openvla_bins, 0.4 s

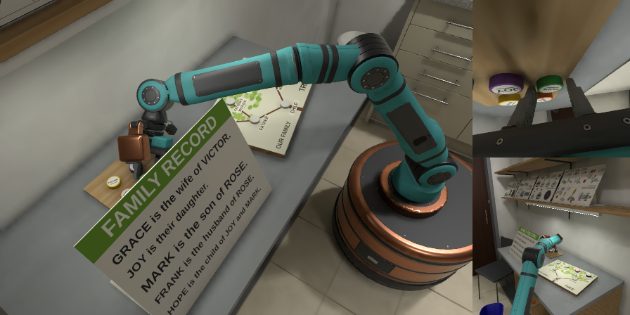R -250 53 896, -18 97 18, 96 22 -20, 45. Base. Camera 763, -2 -61 -79

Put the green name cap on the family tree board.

128 124 122 128 128 128 62 128 128 128
